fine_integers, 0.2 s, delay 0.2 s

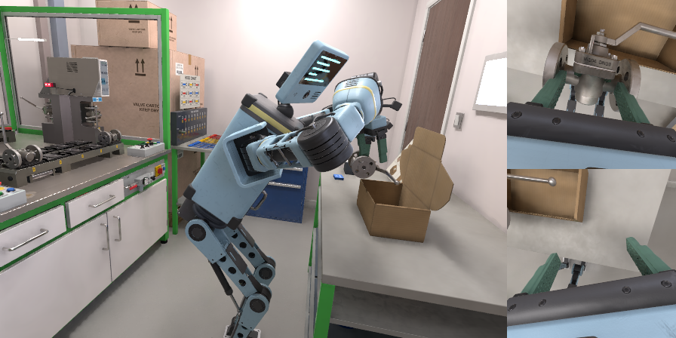R 425 -240 306, 28 10 -95, 34 -94 0, 100. L 463 61 236, 2 0 -100, -1 -100 0, 73. Base. Camera 197 -1197 485, -14 95 -26, 98 16 6
42476,-23963,30634,-30054,-5314,-4656,10028,46318,6133,23556,-31366,96,-270,7343,0,0,0

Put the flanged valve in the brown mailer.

42370,-23990,30674,-30047,-5314,-4672,10028,52810,4835,23029,-31492,111,-840,10978,5,-2,0
